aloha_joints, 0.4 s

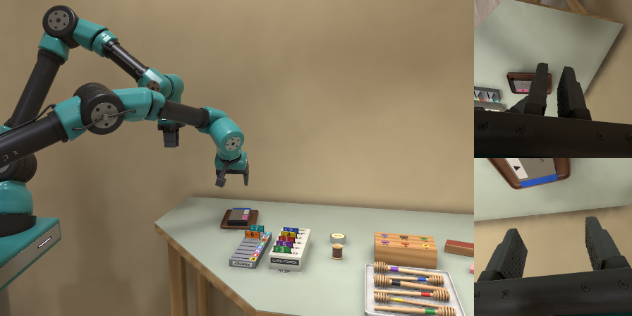R joints -36 73 47 12 50 -57, 714 298 936, 5 56 -83, -100 9 0, 70. L joints 1 14 116 -25 52 3, 501 371 1041, 0 0 -100, 21 98 0, 15. Camera 818 -1135 1298, -6 98 -20, 100 6 -2
[0.026, 0.240, 2.023, -0.443, 0.914, 0.044, 0.16, -0.623, 1.268, 0.820, 0.214, 0.881, -0.994, 0.75]

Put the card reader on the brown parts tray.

done
